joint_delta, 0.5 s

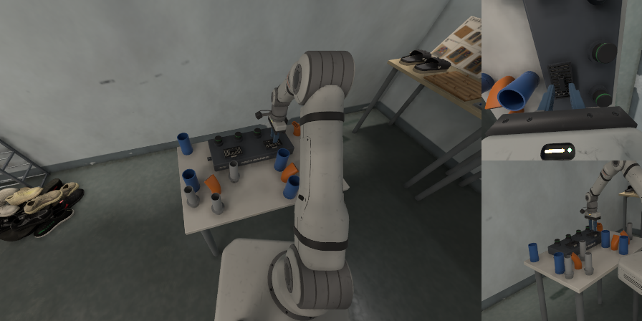R joints -3 43 91 -1 46 -101, 654 32 111, 0 -1 -100, 96 26 0, 28. Torso joints 448. Base. Camera -1 155 753, 62 4 -79, 6 -100 0

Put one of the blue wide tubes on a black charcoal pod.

R532385663506452777544 B500500500
